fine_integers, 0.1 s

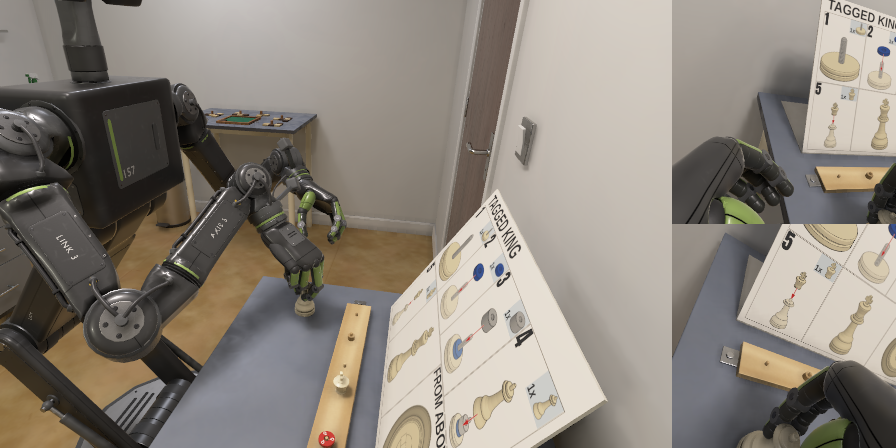R 457 -86 48, 1 1 -100, 93 -37 1, 6, tips 15 34 124, 25 55 126, 6 55 125, -10 43 56, -22 41 51. L 447 59 97, 7 -78 -62, -100 -9 0, 42, tips 15 -19 124, 21 -75 125, 4 -75 125, -12 -76 122, -28 -78 109. Base. Camera 627 -681 481, -17 89 -43, 98 20 2
45666,-8626,4844,25948,17695,229,558,1507,3416,12395,2489,5474,12593,557,5474,12452,-1021,4324,5608,-2191,4124,5111,44709,5943,9671,17623,-16149,8565,4157,1521,-1866,12427,2096,-7514,12530,410,-7534,12531,-1243,-7602,12176,-2774,-7764,10933,0,0,0

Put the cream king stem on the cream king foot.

45625,-8848,4434,27019,16119,33,0,1746,4574,12067,2256,4849,12364,555,5075,12289,-1033,4346,5579,-2152,4123,5109,44784,5914,9618,17632,-16153,8548,4185,1539,-1825,12438,2092,-7562,12518,412,-7478,12517,-1247,-7674,12167,-2768,-7749,10933,-11,16,1
